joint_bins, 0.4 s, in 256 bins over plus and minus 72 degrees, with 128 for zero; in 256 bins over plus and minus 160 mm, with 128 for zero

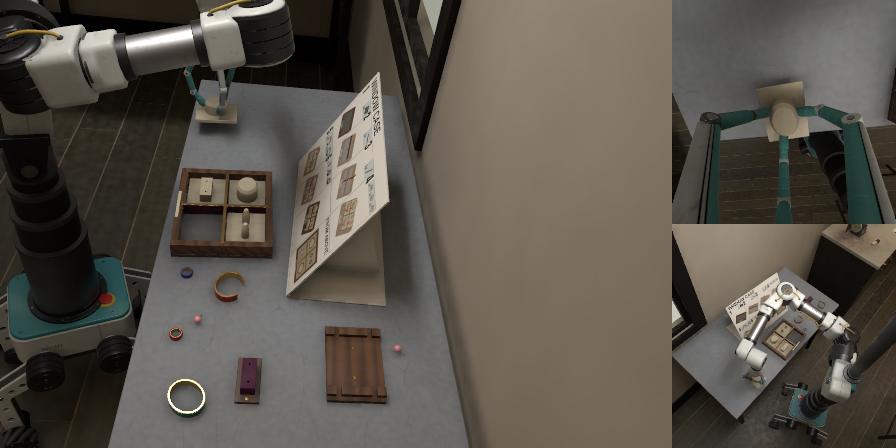R joints 109 16 -103 102 -80 78 51, 428 73 890, 0 0 -100, -84 -55 -1, 44, tips 0 -29 199, 25 14 199, -24 14 199. Torso joints 282. Base. Camera 124 -1174 1707, 36 64 -68, 92 -38 12

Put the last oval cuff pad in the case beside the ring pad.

130 151 131 148 128 134 93 43 128 128 128 128 128 128 128 128 128 128 128 128 128
